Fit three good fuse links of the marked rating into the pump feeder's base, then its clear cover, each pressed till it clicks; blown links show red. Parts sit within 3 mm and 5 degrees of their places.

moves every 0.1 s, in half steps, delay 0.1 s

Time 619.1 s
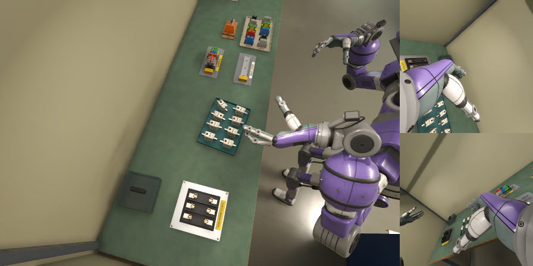C564 R638655416454521414412501548096t515488623i521606624m504606625r487607622e713714438 L545620324444518581572461558096t515512623i521394624m504394625r487393622e600659251

hold
B502502500
B508508500
B517516500
B524524500
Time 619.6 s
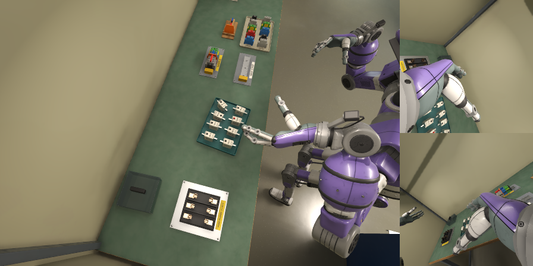C564 R635655415453521414412500548096t515488623i521606624m504606625r487607622e709714437 L542620323444517581572462558096t515512623i521394624m504394625r487393622e596659251

B530530500
B533533500
B534533500
B530530500
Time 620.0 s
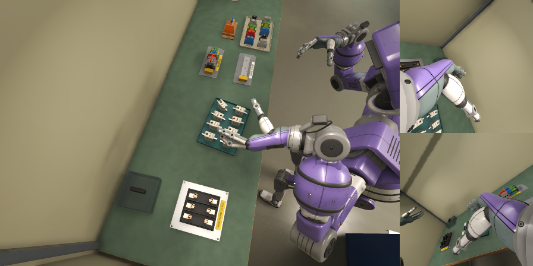C564 R616655412454522414412501548096t515488623i521606624m504606625r487607622e691714435 L523621320444518581572461558096t515512623i521394624m504394625r487393622e578659248

B526526500
B519519500
B511511500
hold
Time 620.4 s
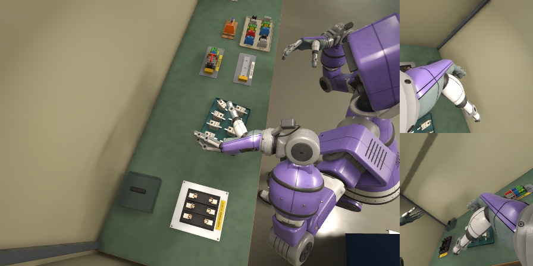C564 R603655410454522414412501548096t515488623i521606624m504606625r487607622e679714433 L510621318444518581572461558096t515512623i521394624m504394625r487393622e565659246

hold
hold
hold
hold
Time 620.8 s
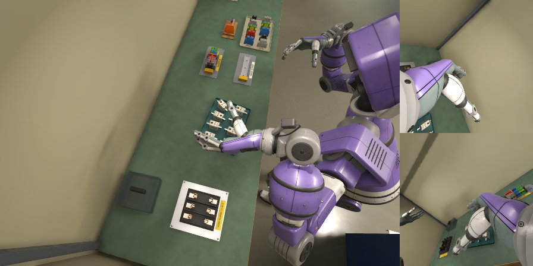C564 R605655410454521414412501548096t515488623i521606624m504606625r487607622e679714433 L511620318444517581572461558096t515512623i521394624m504394625r487393622e566659246

hold
hold
hold
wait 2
Li498500500m500512501r500507501
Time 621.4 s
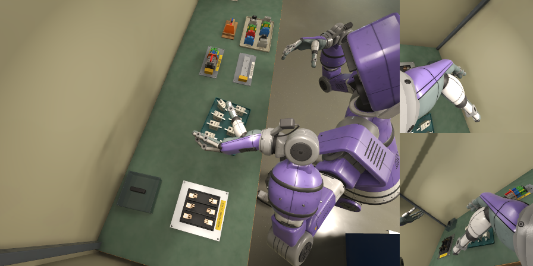C564 R604655410454521414412501548096t515488623i521606624m504606625r487607622e679714433 L511620318444518581572461558096t515512623i521394624m504394625r487393622e566659246

Li496500500m500543488r500533498
Li495500500m501558464r502561474
Lm502543455r502554453
Li498500500m502519466r504529451
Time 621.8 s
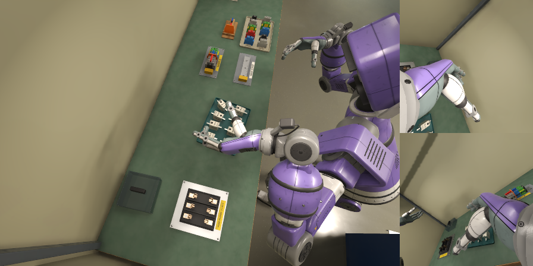C564 R604655410454521414412501548096t515488623i521606624m504606625r487607622e679714433 L511620318444518581572461558076t515512623i517395624m505447602r486445608e566659246

Lr501507474
Lm500502493
Lm500500495r500500495
L505508507496502499500t500495501i500505501m500500497
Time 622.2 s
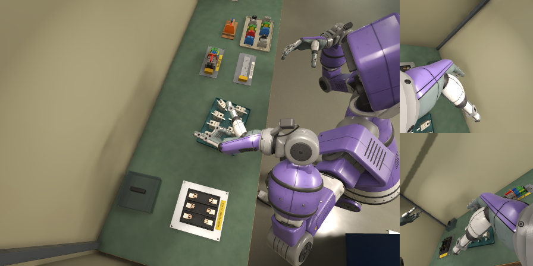C564 R604655410454521414412501548096t515488623i521606624m504606625r487607622e679714433 L511620318444518581572461558072t515512623i515395624m506457576r490461570e566659246

L516526521484508499500t500490501i500510501
L524540533474514499500t500488501i500512501
L529546540469516500500t500487500i500513500
L529546540465518500500t500488500i500512500
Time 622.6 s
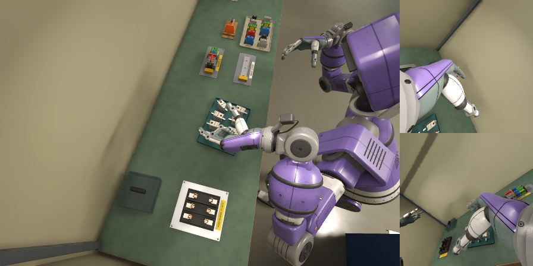C564 R604655410454521414412501548096t515488623i521606624m504606625r487607622e679714433 L515627323449528582575469558054t515501624i516406625m506457574r490460566e566657246

L528544538465518500500t500494500i500506500
L526542537465520500500
L524538537465520500500t500491500i500508500m500500499r500500499
L524538535465518500500t500499500i500502500m500499500r501500500
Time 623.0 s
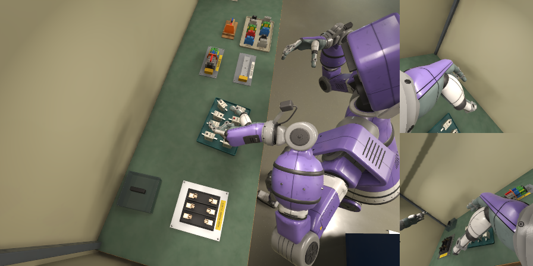C564 R604655410454521414412501548096t515488623i521606624m504606625r487607622e679714433 L521636331460547578583483553042t515493624i516415625m506457574r490460566e568649245

L524538533465518500500t500494500i500507500m500500499
L522536533465518500500t500502500i500497500m500500501
L522536533466518498500t500501500
L522536533466518498500r499500500
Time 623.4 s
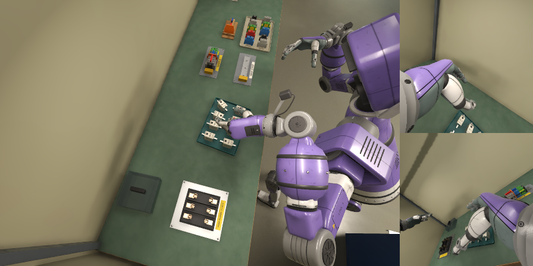C564 R604655410454522414412501548096t515488623i521606624m504606625r487607622e679714433 L526645338469566568589496545036t515488624i515419625m506456574r491460566e571634245

L520534532467520500500
L518534532467520500500
L519536530465520500500
L519538530465518500500
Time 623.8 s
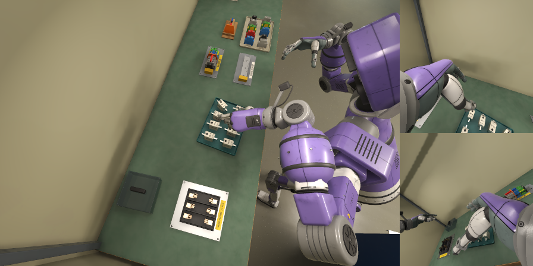C564 R604655410454522414412501548096t515488623i521606624m504606625r487607622e679714433 L531653343477581554594505533038t515490624i515417625m506456575r490460566e572619252

L519538530465518500500
L519538530465518500500
L517538528467518500500
L519542530465518500500
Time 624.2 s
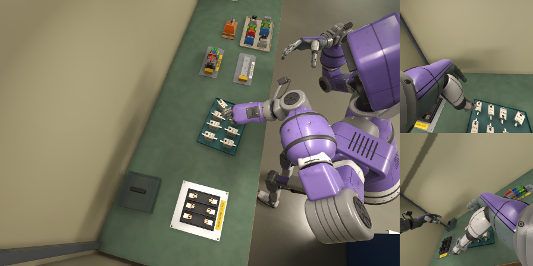C564 R604655410454522414412501548096t515488623i521606624m504606625r487607622e679714433 L535661349483592535598512518038t515490624i515417625m506456575r490460566e571606264

L517542528466518498500e485464568
L517542528465518500500e475480569
L516544525467518500500e467492567
L516546525467518500500e465500569
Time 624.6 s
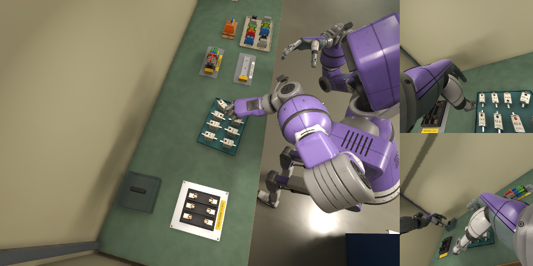C564 R604655410454522414412501548096t515488623i521606624m504606625r487607622e679714433 L539670354486598513599514502038t515490624i515417625m506456575r490460566e567601279

L516548525465518500500e464506573
L516552525465518500500e465512577
L516554525465518500500e465516579
L514556525465518500500e463524579
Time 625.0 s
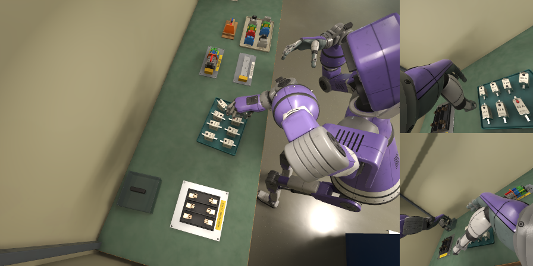C564 R604655410454522414412501548096t515488623i521606624m504606625r487607622e679714433 L542681358486598490598513486038t515490624i515417625m506456575r490460566e560603295

L512558523468518498500e453550569
L512562521466518498500e439584564
L511566518467518500500e433614555
L511572516467518500500e438636551
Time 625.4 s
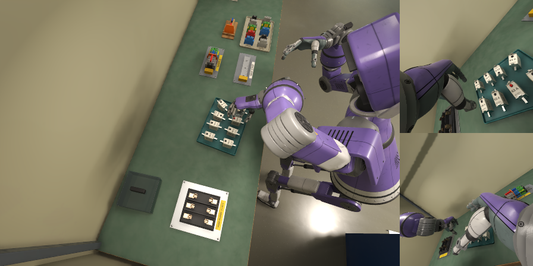C564 R604655410454522414412501548096t515488623i521606624m504606625r487607622e679713433 L545693362484593468595507471038t515490624i515417625m506456575r490460566e549618309

L508572512469516500500e450646540
L507568507476514500500e466638528
Re498500500 L504552503486508499500e482598511
L502536500e493560505
